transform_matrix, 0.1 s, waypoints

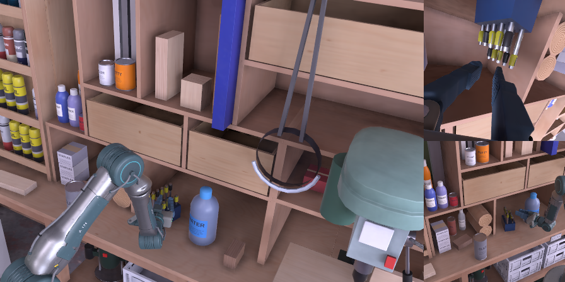R 499 419 166, 37 92 -7, -92 38 8, 25. Camera 184 -864 1204, 32 81 -49, 94 -33 8
matrix: -0.105 -0.922 0.373 0.499 -0.035 0.379 0.925 0.419 -0.994 0.083 -0.072 0.166; gripper: 0.025

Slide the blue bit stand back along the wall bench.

matrix: -0.159 -0.859 0.487 0.467 -0.090 0.504 0.859 0.424 -0.983 0.092 -0.158 0.154; gripper: 0.047
